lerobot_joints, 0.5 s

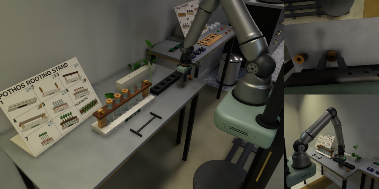R joints 20 39 6 123 -12 19 -2, 440 -106 810, 0 0 -100, 2 100 0, 31. Torso joints 539. Camera -62 992 1523, 49 -66 -57, -80 -60 0
{"j1.pos": 20.5, "j2.pos": 38.6, "j3.pos": 6.4, "j4.pos": 123.5, "j5.pos": -12.4, "j6.pos": 18.6, "j7.pos": -2.5, "grip.pos": 28, "t1.pos": 538.8}

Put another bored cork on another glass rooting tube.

{"j1.pos": 16.5, "j2.pos": 30.1, "j3.pos": 11.9, "j4.pos": 122.8, "j5.pos": -12.6, "j6.pos": 28.1, "j7.pos": 0.6, "grip.pos": 19, "t1.pos": 538.6}
